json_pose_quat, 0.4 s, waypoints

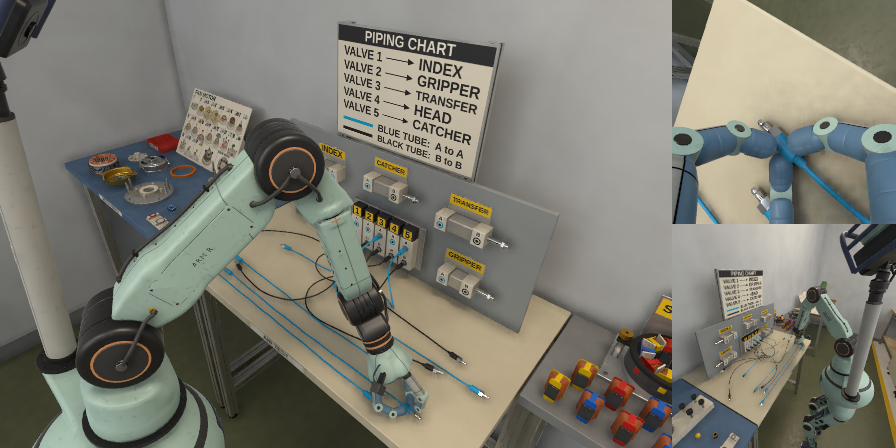R 354 -314 5, 0 -57 -82, 1 82 -57, 11, tips 0 -15 131, 14 4 131, -11 3 132. Base. Camera -125 -561 799, 61 58 -55, 69 -72 0
{"arm": {"position": [0.354, -0.314, 0.005], "rotation": [0.001, 0.005, 0.954, -0.299], "gripper": 0.011, "thumb": [0.000, -0.015, 0.131], "index": [0.014, 0.004, 0.131], "middle": [-0.011, 0.003, 0.132]}, "base": [0.000, 0.000, 0.000]}

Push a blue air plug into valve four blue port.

{"arm": {"position": [0.364, -0.302, 0.039], "rotation": [0.020, -0.026, 0.957, -0.289], "gripper": 0.000, "thumb": [0.000, -0.013, 0.130], "index": [0.008, 0.005, 0.129], "middle": [-0.006, 0.003, 0.129]}}
